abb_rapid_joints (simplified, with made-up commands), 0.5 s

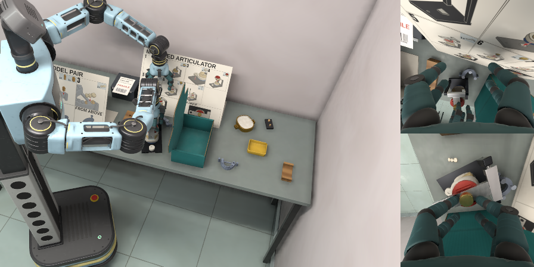R joints 79 10 -96 81 76 -82 18, 475 11 937, 7 -5 -100, 56 83 0, 29, tips 18 -22 131, 19 23 131, -19 22 131, -19 -22 131. L joints 97 38 -110 85 -83 74 34, 535 192 991, 1 -1 -100, 98 -20 1, 72, tips 19 44 131, 19 -45 131, -19 -45 131, -19 44 131. Torso joints 780. Base. Camera 264 -1050 2193, 24 59 -77, 96 -28 8
T_ROB_R: MoveAbsJ [79.2,10.0,-96.4,81.2,75.6,-81.7,17.7], v10, fine, tool0;
T_ROB_R: g_MoveTo 28.6;
T_ROB_R: Set_thumb [18.2,-22.3,130.9];
T_ROB_R: Set_index [18.6,22.6,130.9];
T_ROB_R: Set_middle [-18.6,22.2,131.1];
T_ROB_R: Set_ring [-18.6,-22.4,131.0];
T_ROB_L: MoveAbsJ [97.3,37.8,-110.1,85.1,-82.9,74.3,33.8], v10, fine, tool0;
T_ROB_L: g_MoveTo 72.4;
T_ROB_L: Set_thumb [18.7,44.1,130.8];
T_ROB_L: Set_index [18.6,-44.6,131.1];
T_ROB_L: Set_middle [-18.6,-44.8,130.9];
T_ROB_L: Set_ring [-18.6,44.1,130.9];
Set_torso [779.9];
Set_base [0.0,0.0,0.0];

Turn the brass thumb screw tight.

T_ROB_R: MoveAbsJ [80.2,10.1,-97.7,81.3,78.5,-75.4,-53.0], v40, fine, tool0;
T_ROB_R: g_MoveTo 28.0;
T_ROB_R: Set_thumb [18.2,-23.1,130.9];
T_ROB_R: Set_index [18.6,22.5,131.0];
T_ROB_R: Set_middle [-18.6,22.5,131.1];
T_ROB_R: Set_ring [-18.6,-22.3,131.1];
T_ROB_L: g_MoveTo 71.8;
T_ROB_L: Set_thumb [18.7,43.8,130.9];
T_ROB_L: Set_index [18.6,-44.2,131.2];
T_ROB_L: Set_middle [-18.6,-44.4,131.0];
T_ROB_L: Set_ring [-18.6,43.7,131.0];
Set_base [0.1,-0.2,0.0];
